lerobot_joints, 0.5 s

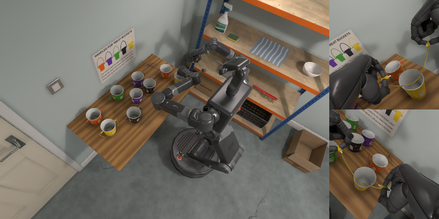R joints 38 64 -16 120 78 -82 23, 422 -281 1029, -6 17 -98, 94 33 0, 0, tips 18 37 105, 19 55 108, 7 45 62, -10 43 56, -22 42 51. L joints 81 10 -83 121 23 -93 92, 414 -113 1031, 32 -26 -91, -91 19 -38, 0, tips 18 -36 107, 19 -54 108, 7 -45 63, -10 -43 56, -22 -42 51. Torso joints 301. Base. Camera -73 806 2143, 29 -43 -85, -77 -64 7
{"right_j1.pos": 38.1, "right_j2.pos": 64.0, "right_j3.pos": -16.0, "right_j4.pos": 120.2, "right_j5.pos": 77.6, "right_j6.pos": -81.6, "right_j7.pos": 23.3, "right_grip.pos": 0, "right_thumb_x.pos": 17.9, "right_thumb_y.pos": 37.1, "right_thumb_z.pos": 105.5, "right_index_x.pos": 18.6, "right_index_y.pos": 55.4, "right_index_z.pos": 107.7, "right_middle_x.pos": 6.6, "right_middle_y.pos": 44.7, "right_middle_z.pos": 62.5, "right_ring_x.pos": -10.0, "right_ring_y.pos": 43.0, "right_ring_z.pos": 56.0, "right_little_x.pos": -22.2, "right_little_y.pos": 41.8, "right_little_z.pos": 50.6, "left_j1.pos": 80.6, "left_j2.pos": 10.2, "left_j3.pos": -83.3, "left_j4.pos": 121.0, "left_j5.pos": 22.6, "left_j6.pos": -92.8, "left_j7.pos": 92.1, "left_grip.pos": 0, "left_thumb_x.pos": 17.7, "left_thumb_y.pos": -35.8, "left_thumb_z.pos": 106.7, "left_index_x.pos": 19.2, "left_index_y.pos": -54.0, "left_index_z.pos": 108.4, "left_middle_x.pos": 6.6, "left_middle_y.pos": -44.9, "left_middle_z.pos": 63.0, "left_ring_x.pos": -9.7, "left_ring_y.pos": -42.9, "left_ring_z.pos": 55.9, "left_little_x.pos": -21.8, "left_little_y.pos": -41.9, "left_little_z.pos": 51.3, "t1.pos": 300.8, "forward.pos": 0.0, "left.pos": 0.0, "turn_left.pos": 0.0}

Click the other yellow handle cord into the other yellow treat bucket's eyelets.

{"right_j1.pos": 25.5, "right_j2.pos": 62.8, "right_j3.pos": -19.8, "right_j4.pos": 124.0, "right_j5.pos": 56.8, "right_j6.pos": -73.8, "right_j7.pos": 36.5, "right_grip.pos": 0, "right_thumb_x.pos": 19.8, "right_thumb_y.pos": 49.2, "right_thumb_z.pos": 98.1, "right_index_x.pos": 21.8, "right_index_y.pos": 43.1, "right_index_z.pos": 99.6, "right_middle_x.pos": 6.6, "right_middle_y.pos": 44.7, "right_middle_z.pos": 62.3, "right_ring_x.pos": -10.3, "right_ring_y.pos": 42.6, "right_ring_z.pos": 55.9, "right_little_x.pos": -22.0, "right_little_y.pos": 41.8, "right_little_z.pos": 50.5, "left_j1.pos": 72.2, "left_j2.pos": 6.9, "left_j3.pos": -92.9, "left_j4.pos": 114.9, "left_j5.pos": 9.6, "left_j6.pos": -96.7, "left_j7.pos": 103.2, "left_grip.pos": 0, "left_thumb_x.pos": 19.4, "left_thumb_y.pos": -48.8, "left_thumb_z.pos": 99.8, "left_index_x.pos": 22.0, "left_index_y.pos": -38.9, "left_index_z.pos": 97.3, "left_middle_x.pos": 6.6, "left_middle_y.pos": -45.0, "left_middle_z.pos": 63.6, "left_ring_x.pos": -9.8, "left_ring_y.pos": -43.0, "left_ring_z.pos": 55.5, "left_little_x.pos": -21.2, "left_little_y.pos": -41.2, "left_little_z.pos": 52.1, "t1.pos": 300.4, "forward.pos": -0.1, "left.pos": 0.0, "turn_left.pos": 0.0}
